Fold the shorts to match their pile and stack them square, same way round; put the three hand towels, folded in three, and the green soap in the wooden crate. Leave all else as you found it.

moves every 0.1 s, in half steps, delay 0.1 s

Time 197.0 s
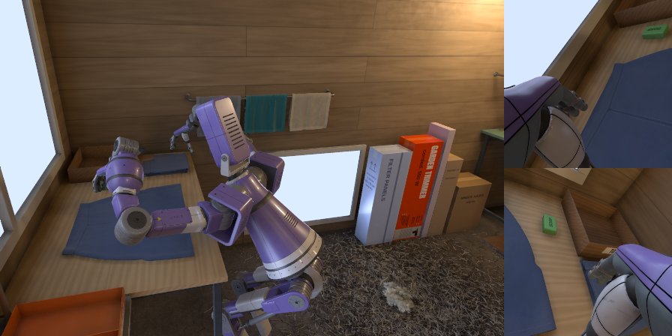C523 R417649656500600500408500539096t515488623i521606624m504606625r487607622e491644679 L374649541500600500592500461096t515512623i521394624m504394625r487393622e416642471

L458510479499518502500t500488501i500512501m500512500r500512500
L454514477497520503500t500487500i500512500m500512500r500512500
L451520475497524503500t500488500i500511500m500512500r500512500
L446526471499526504500t500497500i500501500m500501500r500506500
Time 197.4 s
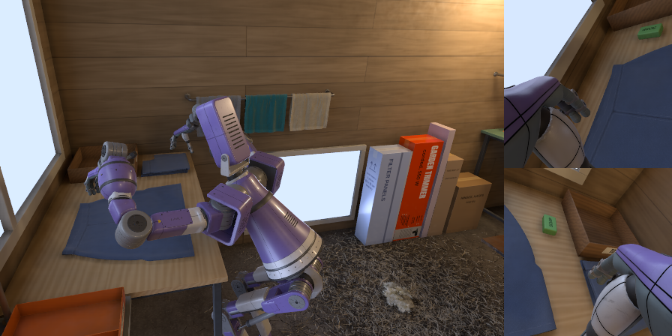C523 R417649656500600500408500539096t515488623i521606624m504606625r487607622e491644679 L366651536498600499586501449076t515499624i521408626m504408625r488407622e417644470

L446532471498526506500t500486500i500507500m500505500r500506500
L446538471497530505500t500496500i500504500m500504500
L449542474497530505500i500503500m500505500
L450546476497530505500t500495500i500503500m500503500
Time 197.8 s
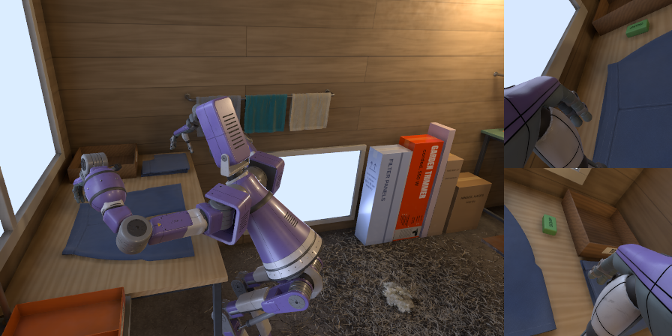C523 R417649656500600500408500539096t515488623i521606624m504606625r487607622e491644679 L354657530495600498574502432055t515486625i521417626m504415625r488416622e417648468

L456548478497528503500t500501500i500501500m500501500
L460554479497528503500t500502500
L467558483497526503500e494516507
L469564485498524501500e494514509
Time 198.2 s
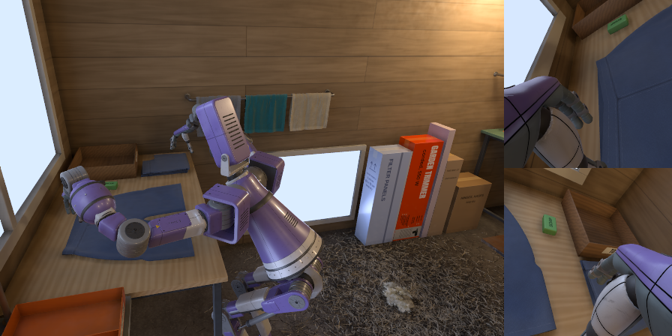C523 R417649656500600500408500539096t515488623i521606624m504606625r487607622e491644679 L343670524492600497555502416055t515487625i521418626m504417625r488417622e415653470

L474562487498522501500
L478560488498520501500
L483552493498516501500
L487546494498514501500
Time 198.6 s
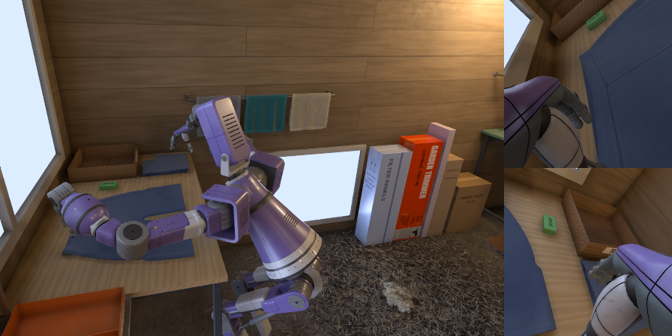C523 R417649656500600500408500539096t515488623i521606624m504606625r487607622e491644679 L338682522491600497542501409056t515489624i521418626m504417625r488417622e414656472

L493528496
L498510499500502500500
hold
hold
